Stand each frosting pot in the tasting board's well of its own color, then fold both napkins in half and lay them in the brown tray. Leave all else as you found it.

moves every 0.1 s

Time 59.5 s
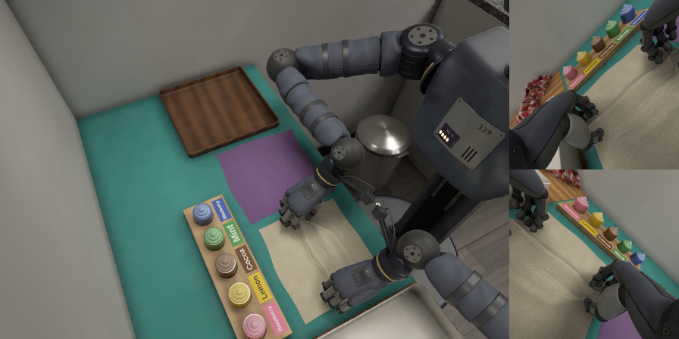C555 R530703356499600499414499448028t516528623i521565624m504575625r487567621l472569609e519653443 L550703313498600500596502529029t516471624i521427626m504427625r488432622l472430609e628650259

R500501502r500498500 L503501500i500504500r500503500l500503500
R500499503m500497500r500498500l500498500 L504500500m500502500
R500499502t499496501
Lr500501500l500501500
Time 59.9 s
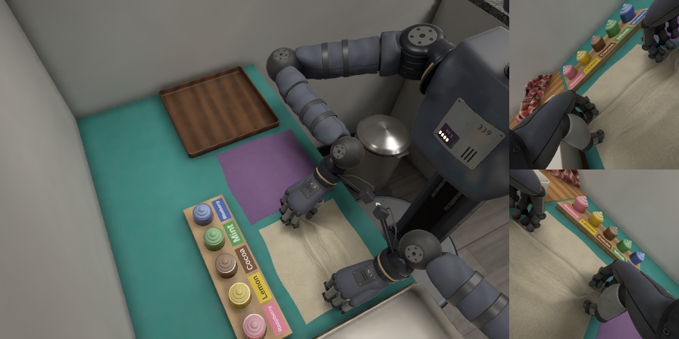C555 R530703357499600500414499448029t516525623i521566625m504572625r487565621l472567609e519653444 L550703313499600500596501529030t515474624i521428626m504428625r488435622l472432609e628650258

R500499500500499500500r500499500l500499500 L500500500500500499500t500508500i500495499m500495500r500489500l500489500
Rt500503500i500498500m500499500 L500500500t500496500i500507499m500505500r500505500l500506500
Rt501509499i500495499m500498500 Lt500496500i500506500m500505500r500505500l500506500
Rt501513497i500493498m500496499r500499500l500499500 Lt500495500i500504500m500505500r500506500l501505499
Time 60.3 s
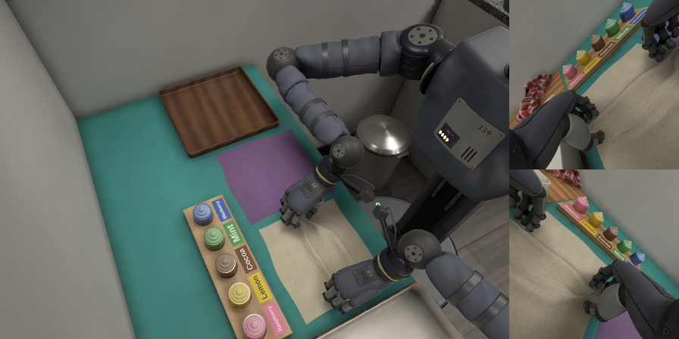C555 R530703357499600500415499448027t515526624i521564625m504571625r487564621l472566609e519652444 L551703313500600500596500529027t515474624i521433625m504431625r488436622l472435610e628649258

Rt501512497i500493498m500496499r500498500l500498500 Lt500496500i500505500m500505500r500506500l501506499
Ri500495499m500496500r500497500 Lt500496500i500506500m500505500r500506500l500506500
Ri500497500l500498500 Li500505500m500505500l500505500
Rt500503500i500497500m500498500r500498500l500498500 Lt500496500i500506500m500505500r500506499l500505500
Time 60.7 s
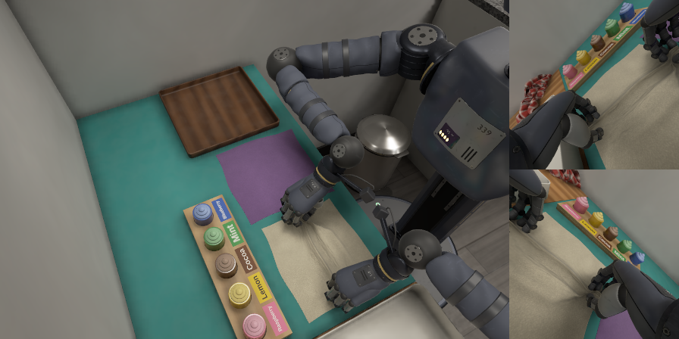C555 R530703357499600500415499448010t516537621i521558623m504566624r487561621l472564609e519652444 L551703313500600500596500529017t515469624i521438626m504437625r488442622l472441609e628649258

Rt500503500i500497500m500497500r500498500l500497500 Lt500496500i500506500m500505500r500506500l500506500
Ri500497500r500498500 Lt500496500i500506500m500505500r500505500l500505500
Rt500503500i500497500m500497500r500497500l500497500 Lt500496500i500507500m500505500r500505500l500505500
Rt500503500i500497500m500497500r500497500l500497500 Lt500496500i500507499m500505500r500506500l500506500
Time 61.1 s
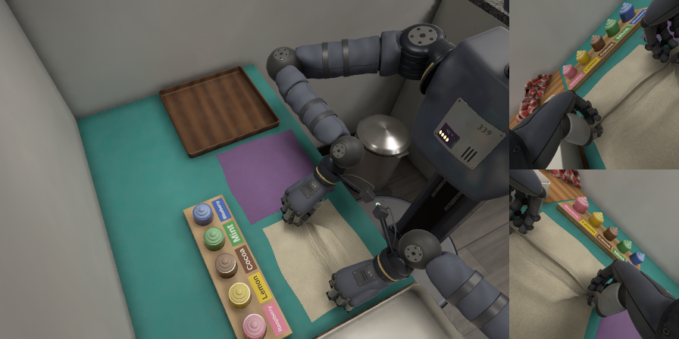C555 R530703357499600500415499448005t516539621i521555624m504563624r487559621l472561609e519652444 L551703313500600500596500529007t515465624i521444626m504442625r488448622l472446609e628649258

Rt500504499i500496499r500497500 Lt500496500i500507499m500505500
Rt500505499i500495499m500497500r500497500l500497500 Lt500495500i500507499m500505500
Lt500495500i499506499m500506500
Rm500497500r500498500l500498500 Lt500493499i499506498m500506499
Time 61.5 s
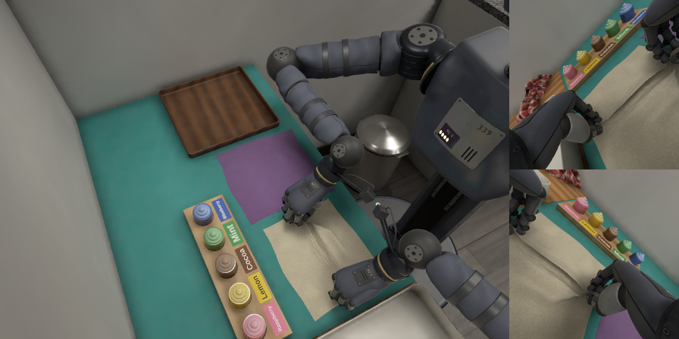C555 R530703357499600500415499448003t516540622i521554624m504560624r487555621l472557609e519652444 L551703313500600500596500529001t515464625i522448626m504447626r488453622l472451609e628649258

Rt500507498i500494498m500497499r500498500l500498500 Lt500495499i499504499m500504499
Rr500498500 Lt501489497i499507498m500503498
Rr500498500l500498500 Lt501484495i499511496m500504497
Ri499494498 Lt502480493i499512495m501505497
hold
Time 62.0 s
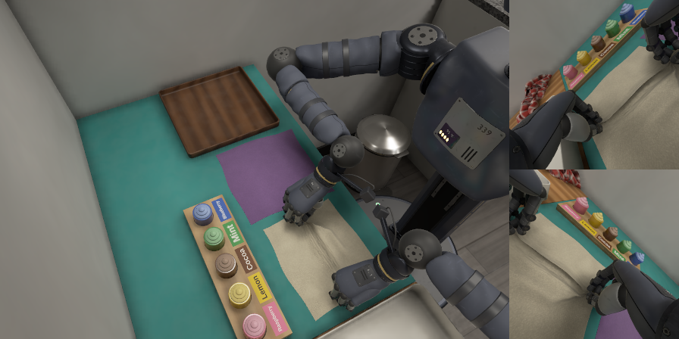C555 R531703357499600500415499448002t516540622i521554624m504559624r487553621l472555609e519652444 L550703313500600500596500529000t515462625i522448626m504448626r488453622l472451609e628649258

hold
Rt500508497m500498499 Lm500506497
Ri500493498
Rm500498500
hold
Rm500497500r500499500l501499500
R500497500t500509497 L501496501
R500488500i499493498 L501487501
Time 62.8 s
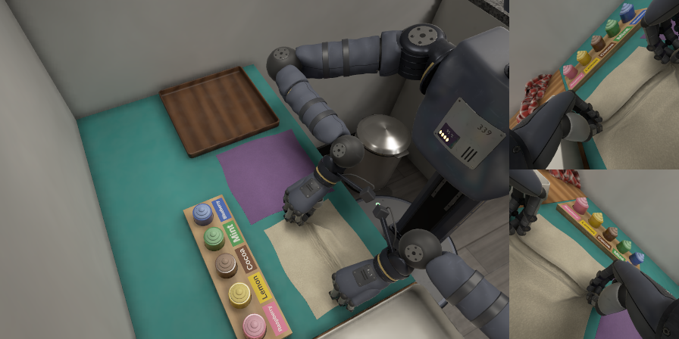C555 R530702357499600500415499448001t516540622i522553625m504557625r487552621l473554609e519652444 L551702313500600500596500529000t516461625i523448626m504448626r488453622l472451609e628649258

R500482500r500499500l500499500 L500481500
R501481500i499492497m501498499r500499500e498489498 L500481499
R501487501t501509497l500499500e498490500 L499487499
R500494500r500499500
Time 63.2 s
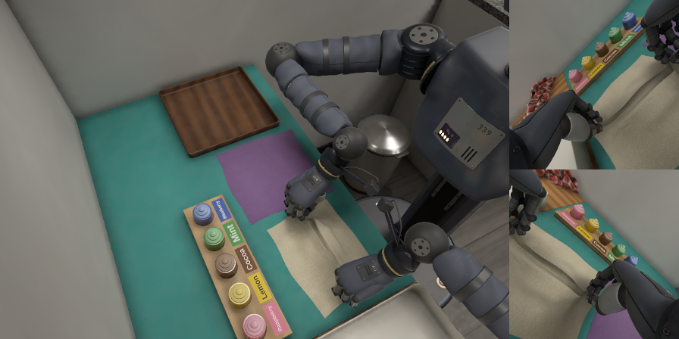C555 R531695357499600500415499448000t516540622i522553625m504556624r487551621l473553609e518648444 L551695313500600500596500529000t516461625i523448626m504448626r488453622l472451609e628646258

Rm500498499 L500499500
hold
hold
R500493500 L500492500
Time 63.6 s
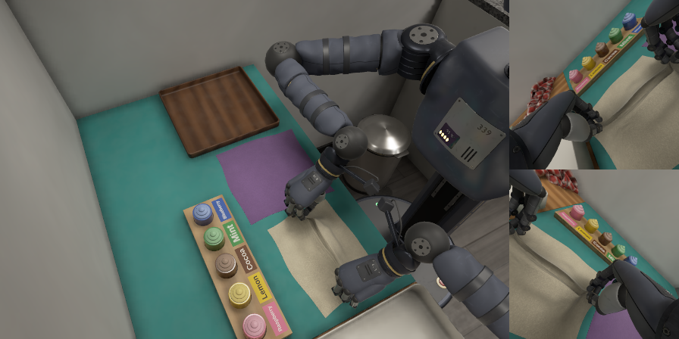C555 R531695357499600500415499448000t516540622i522553625m504556624r487550621l473552609e518648444 L551695313500600500596500529000t516461625i523448626m504448626r488453622l472451609e628646258

R500482500 L500481500
R500469500 L500470500e498483499
R500461501 L500462500e496478500
R500457501 L499457500500499501500e496477500
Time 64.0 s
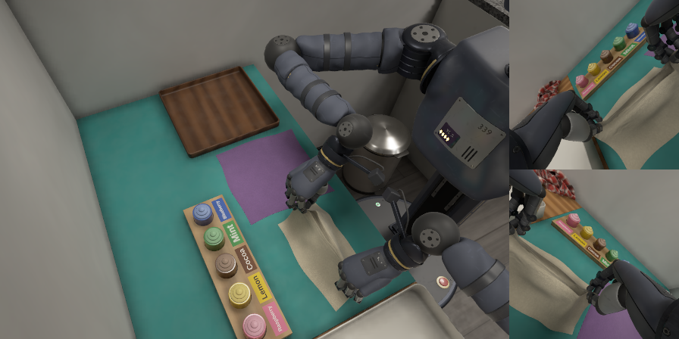C555 R530683357499600500415499448000t516540622i522554625m504556624r487550621l473552609e517642443 L550683312500600500596500529000t516461625i523448626m504448626r488453622l472451609e627639257

R500457501500501500500 L500457500e497479499
R500463500e498486497 L500462499e498481500
R500472500e499496497 L500472499e499486501
R500484500 L499484500
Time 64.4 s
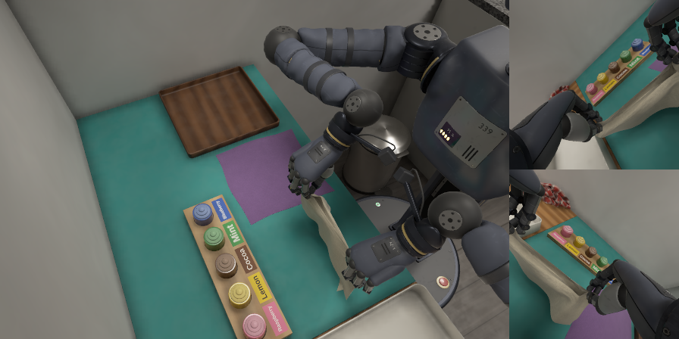C555 R530668357499600499414499448000t516540622i522554625m504556624r487550621l473552609e517636441 L550668312499600500596501529000t516461625i523448626m504448626r488453622l472451609e626631258

Re500487502 L500494500e499497501
hold
R500499500
hold
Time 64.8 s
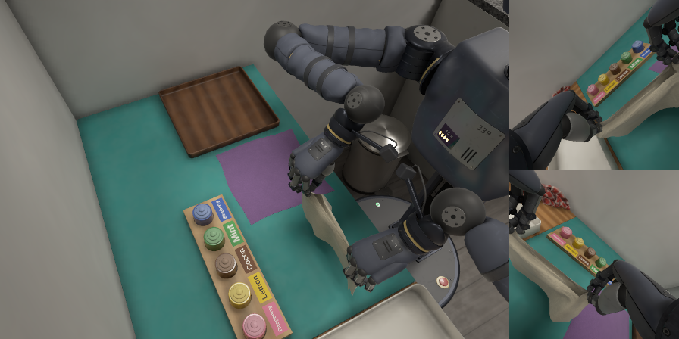C555 R531666357499600500414499449000t516540623i522554625m504556624r487550621l473552609e517632442 L550666312499600500596501529000t516461625i523448626m504448626r488453622l472451609e626631258

hold
hold
hold
hold
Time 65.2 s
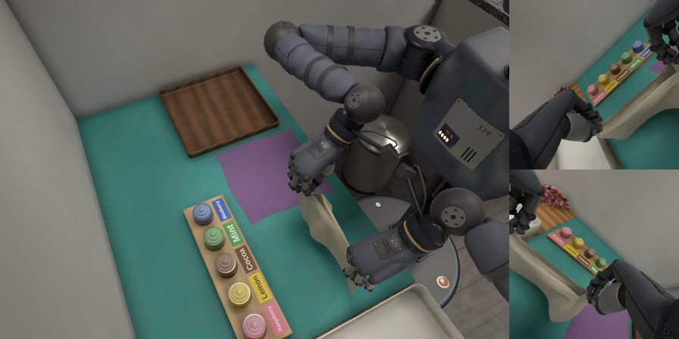C555 R530666357499600500414499449000t516540623i522554625m504556624r487550621l473552609e517632442 L550666312499600500596501529000t516461625i523448626m504448626r488453622l472451609e626631258

hold
hold
B500500498
B501500489
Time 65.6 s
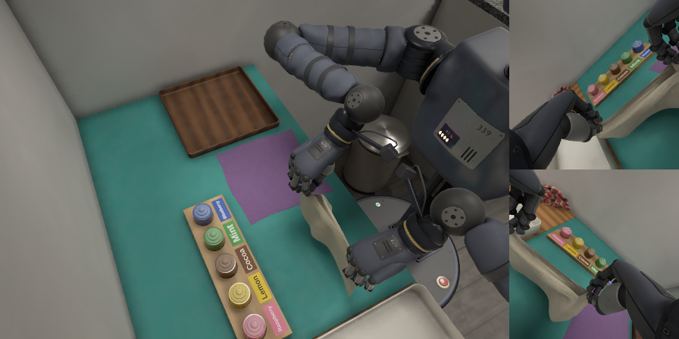C555 R530666357499600500414499449000t516540623i522554625m504556624r487550621l473552609e517632442 L550666312499600500596501529000t516461625i523448626m504448626r488453622l472451609e626631258

B501500475
L499500501 B502500461
R499500502 L498500502 B503500449
R499500502 B503500439
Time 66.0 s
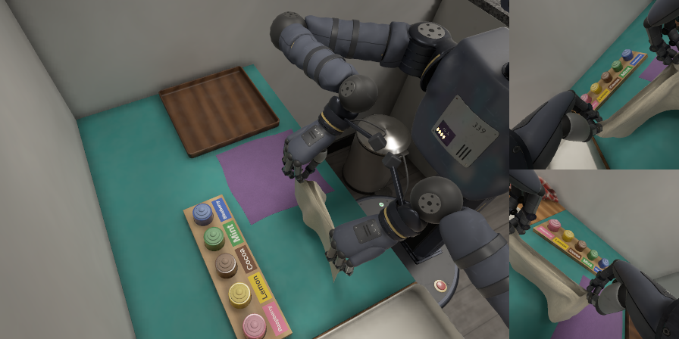C555 R527666366499600500410499456000t516540622i522554625m504556624r487550621l473552609e522632454 L543666320499600500598501522000t516461625i523448626m504448626r488453622l472451609e611631260

B503500432
B504500427
R501500501 B505500424
R500500501 L500500501500501500500 B504500424
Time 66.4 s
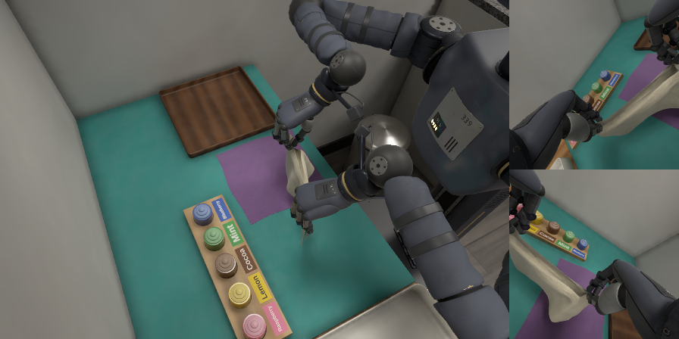C555 R522666393499600500402499478000t516540623i522554625m504556624r487550621l473552609e536632478 L527666344499600500600501498000t516461625i523448626m504448626r488453622l472451609e582631269

B504500426
B504500431
B503500439
L500500499 B502500450
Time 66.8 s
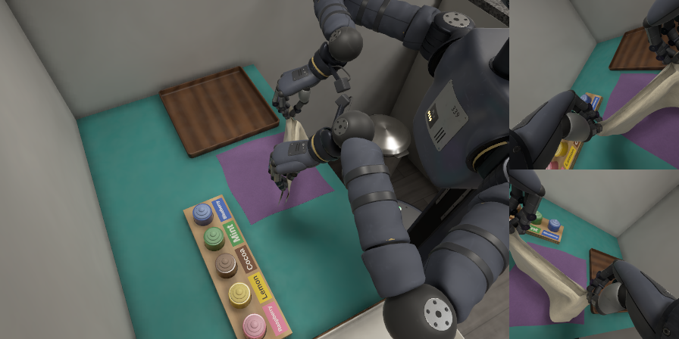C555 R523666417499600500400499498000t516540623i522554625m504556624r487550621l473552609e554632497 L518666368499600500597501477000t515461625i523448626m504448626r488453622l472451609e556631283

B502500462
R501500498 B502500475
R500500498 L500500498 B501500488
L500500497500499500500
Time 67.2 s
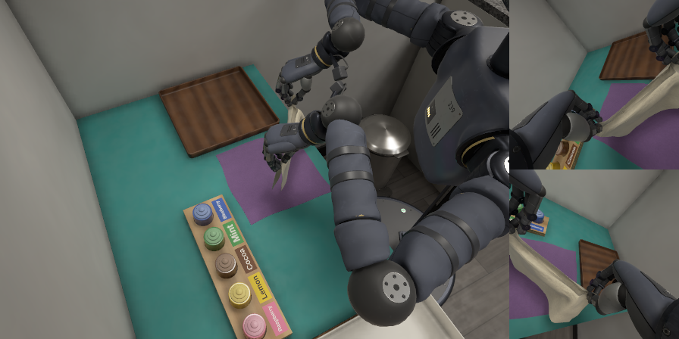C555 R525666426499600500400499507000t516540623i522554625m504556624r487550621l473552609e562632503 L515666378499600500595501469000t515461625i523448626m504448626r488453622l472451609e546631290

hold
hold
R500500500
L500500501
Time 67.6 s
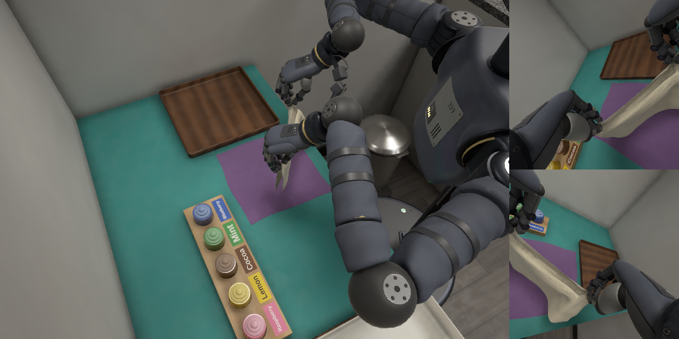C555 R525666426499600500400499507000t516540623i522554625m504556624r487550621l473552609e562632503 L516666378499600500595501470000t515461625i523448626m504448626r488453622l472451609e547631290

hold
hold
hold
R494500513500498500500 L500500513500497500500
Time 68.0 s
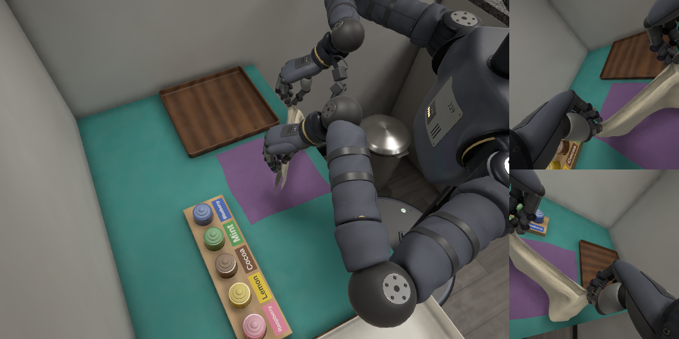C555 R525666426499600500400499507000t516540623i522554625m504556624r487550621l473552609e562632503 L516666378499600500595501470000t515461625i523448626m504448626r488453622l472451609e547631290

R488500527501495500500 L500500527501495500500
R482500541501492500500 L500500541501493500500
R479500548501491500500 L500500547501491499500
R478500550502491500500 L501500550502490499500e478492555
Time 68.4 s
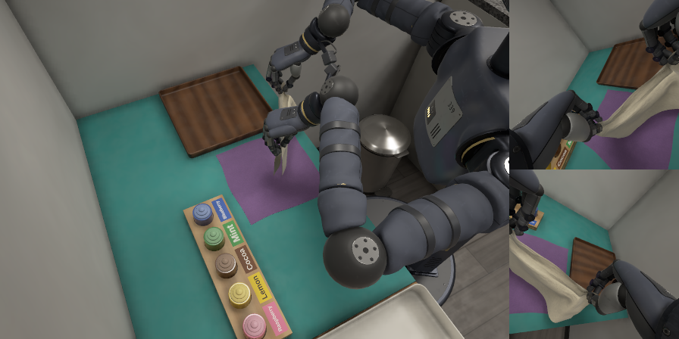C555 R518666441499600502400499496000t516540623i522553625m504556624r487550621l473552609e573635514 L515666393500600502598500480000t515461625i523448626m504448626r488453622l472451609e537630306

R478499549502490500500e533500525 L501500550502489500500e482492558
R477499549502490500500 L500499550502489500500
R477499550502490501500 L500499552502490500500
R477501549502490501500 L500500554502490500500
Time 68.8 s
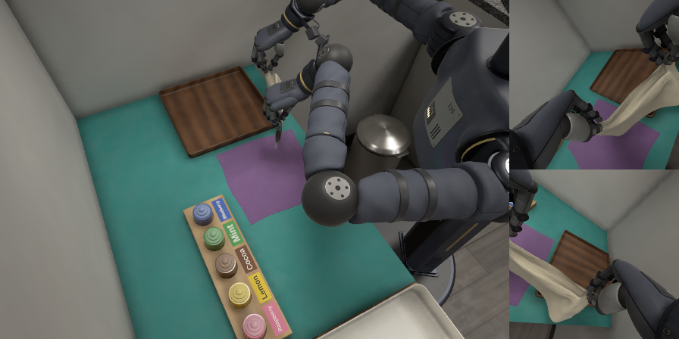C555 R508666462499600505402500482000t516540623i522553625m504556624r487550621l473552609e586635523 L516666415500600504600500495000t516461625i523448626m504448626r488453622l472451609e531628331

R477500548502490501500 L500500554502490500500e501488560
R478499547502490500500 L500500554502490501500e506481557
R478500546502490500500 L499500552502490501500e512476557
R478505540502491501500 L497504546502491500500e513487549
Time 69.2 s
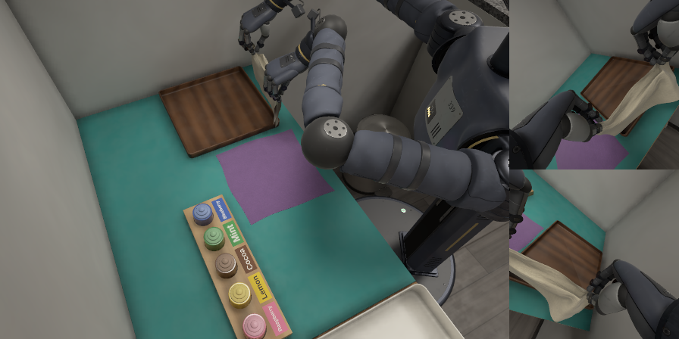C555 R498666482498600507405500468000t516540623i522553625m504556624r487550621l473552609e590636525 L515666438499600507599500510000t516461625i523448626m504448626r488453622l472451609e534621357

R478509531502493501500 L493509536502492500500e511501537
R480513514501496501500 L490514518e505508519
R483518499 L487518501e499511502
R483521491 L483520491501500501500e495516492
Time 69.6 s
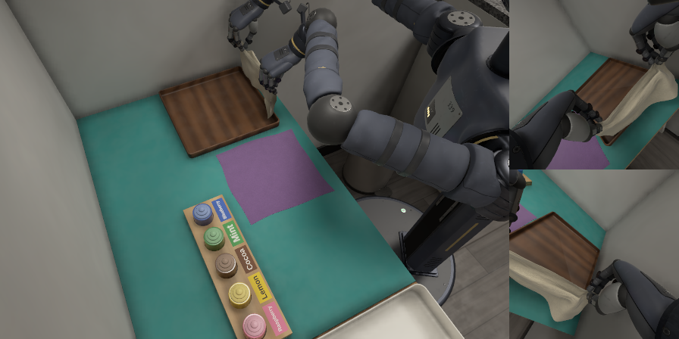C555 R490672490497600507408500461000t516540623i522553625m504556624r487550621l473552609e587638523 L512672448499600508598500518000t516461625i523448626m504448626r488453622l472451609e536623367

R481521489 L481521488e494517490
R479522489 L479523488
R479524489 L478524489
R479524489 L478524489
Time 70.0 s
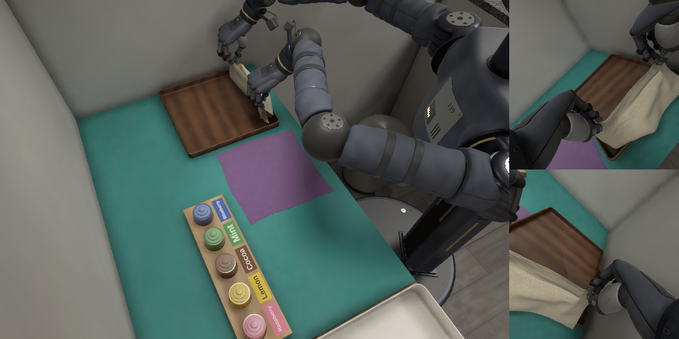C555 R481682486497600508408500462000t516540623i522553625m504556624r487550621l473552609e579642519 L503682443498600509598500518000t516461625i523448626m504448626r488453622l472451609e534630362

R478523489 L478523488
R478522488 L478523488
R478523488 L478523488e498524493
R478523489 L478523489
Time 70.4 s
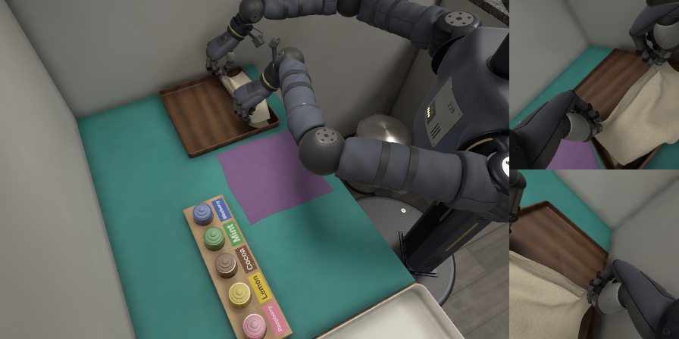C555 R472692481497600508408500462000t516540623i522553625m504556624r487550621l473552609e571646511 L493692438498600508598500518000t516461625i523448626m504448626r488453622l472451609e533637358

R478522489 L478522489
R480517490 L480517490
R484511491 L484511491
R491505495 L491505495
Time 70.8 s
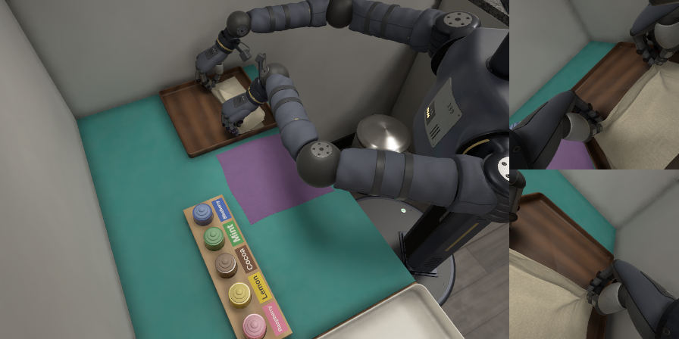C555 R463699477497600508408500462000t516540623i522553625m504556624r487550621l473552609e563650503 L485699434498600509598500518000t516461625i523448626m504448626r488453622l472451609e533643356

L497502498e501506498
Rt501509497
R500499500
hold
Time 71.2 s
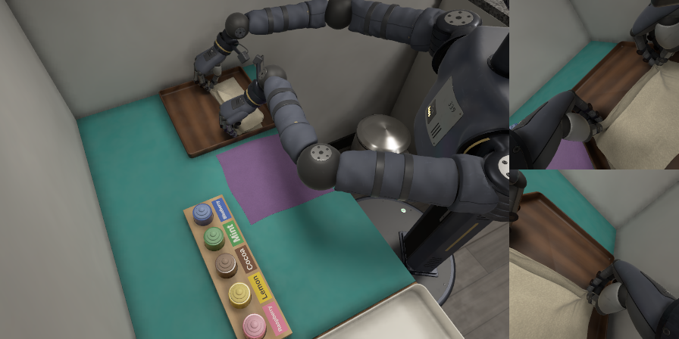C555 R462700476497600508408500462000t516540623i522553625m504556624r487550621l473552609e563649502 L484700433498600509598500518000t516461625i523448626m504448626r488453622l472451609e533644356

Lt501483494i497512496m501505497r500499500l500499500
Rt500502499i499499499m500502500r500505501l499505501 Lt500491496i498504498m500499498r499493500l499494501
Rt500491501i499509500m500509501r500514501l499512501 Lt500505499i499491500m500489500r499486501l498482501
Rt500485502i499514500m500512501r500519501l500517500 Lt500514499i499484499m500484500r500484500l499481501
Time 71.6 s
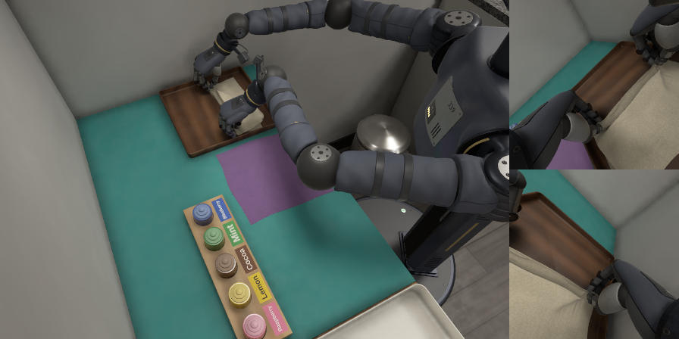C555 R462700476496600508408500462002t515540623i521554625m504559624r487555622l472557610e563649502 L484700433498600509598500518001t515461624i521446626m504445625r487447622l471445610e533644356

Rt500484502i500515501m500510501r500514500 Lt500516500i499483499m500485500r500484500l501486500
Rr500508499l500509499 Lt500512500i500489499r501490499l501494499
Rt500496500m500502500l500504500 Lt500504500i500496500m500497500r500494500l502496499
Ri500501500l500502500 Lr500497500
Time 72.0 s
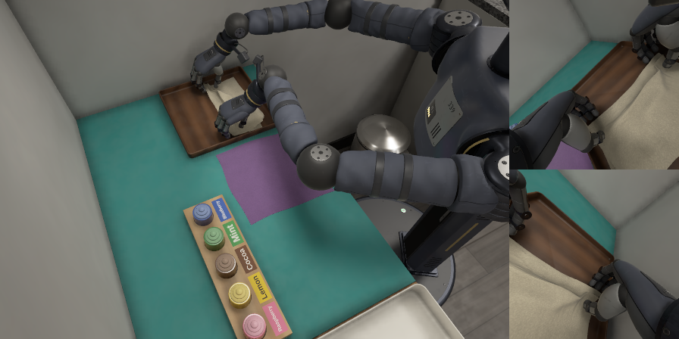C555 R462700476496600508408500462030t515524624i521569626m504569625r487570622l472571609e563649502 L484700433498600509598500518031t515476624i521431625m504430625r487432622l472431610e533644356

hold
hold
R500498500 L500497499
R497489498 L497489498
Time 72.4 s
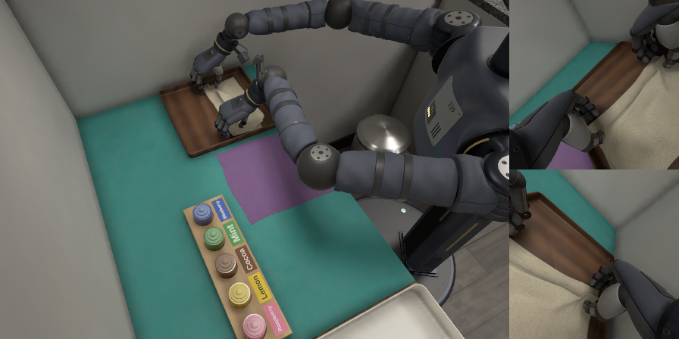C555 R462700476496600508408500462030t515524624i521569626m504569625r487570621l472572609e563649502 L484700433498600509598500518030t515476624i521431625m504431626r487430622l473429610e533644356

R494480497 L495480497
R494477496 L494477497
R495480497 L495480497
R497488498 L497489498
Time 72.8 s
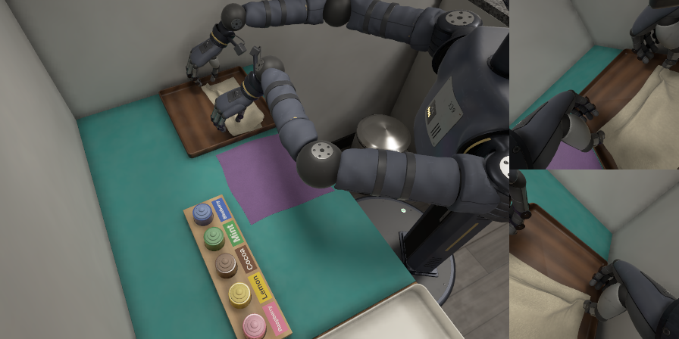C555 R460691475496600508408500462030t515524624i521569626m504569625r487570621l472572609e560646500 L482691432498600509598500518030t515476624i521431625m504431626r487430622l473429610e532640355

hold
hold
hold
R503489496500499500500t500499500i500501500m500501500l500501500 L503488496t500501500i500499500m500499500l500499500
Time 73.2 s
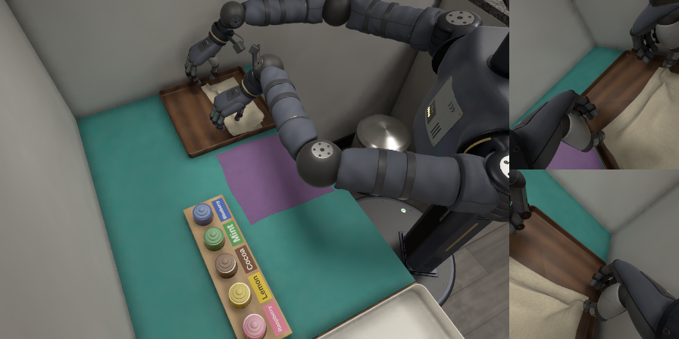C555 R460690475497600508408500462030t515524624i521569626m504569625r487570621l472572609e560645500 L481690432498600509598500518030t515476624i521431625m504431626r487430622l473429610e532640355

R508479489t500496500i500504500m500504500r500504500l500504500e503488506 L507479490500499500500t500504500i500496500m500496500r500496500l500496500e496487488
R517481477499498500500 L516482477499499500500e496488474
R526492465499497499500i500503500m500503500l500503500 L524492465498499499500t500504500i500496500m500496500r500496500l500496500e496494463
R529498459498496499500t500496500i500504500m500504500r500504500l500504500 L527498459498498499500t500504500i500497500m500496500r500496500l500496500e497497458
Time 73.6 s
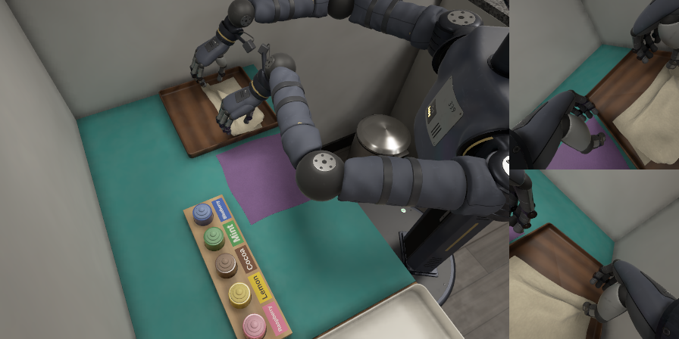C555 R468684464497600507409500458037t515521624i521573626m504573625r487574621l472576609e563642504 L489684421498600507598500519039t515480624i521426625m504426626r487426622l473424610e531636345

R529500457498496499500 L528501458498498499500t500504500i500497500l500496500
R529500458498496499500t500494500i500505500m500505500r500505500l500505500 L528501458498498499500t500505500i500495500m500495500r500495500l500495500
R530499458498496499500t500497500i500503500m500503500r500503500l500503500 L528500459498498499500i500497500m500497500
R530500458498496499500t500494500i500506500m500506500r500506500l500506500e500497500 L529500458t500506500i500495500m500495500r500495500l500495500
